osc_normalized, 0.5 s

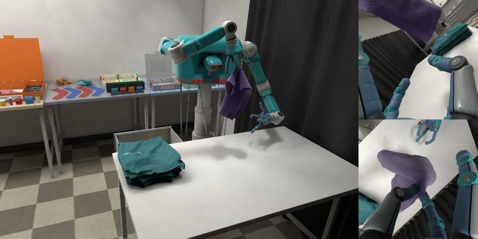R 393 73 1331, 4 32 -95, 95 29 14, 1, tips 0 -6 125, 76 0 122, 0 8 126, -76 0 122. L 356 239 1004, 37 -91 17, -93 -38 1, 45, tips 0 29 123, 96 0 108, 0 -29 123, -92 0 112. Base. Camera 1773 -472 1615, -91 15 -39, 15 99 3

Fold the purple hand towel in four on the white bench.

[0.030, 0.012, 0.008, -0.062, -0.089, 0.384, 1.00, 0.000, 0.000, 0.000, 0.000, 0.000, 0.000, 0.000, 0.000, 0.000, 0.000, 0.000, 0.000, -0.002, -0.029, 0.015, -0.017, -0.013, 0.000, 0.29, 0.000, 0.000, 0.000, 0.000, 0.000, 0.000, 0.000, 0.000, 0.000, 0.000, 0.000, 0.000, 0.000, 0.000, 0.000]
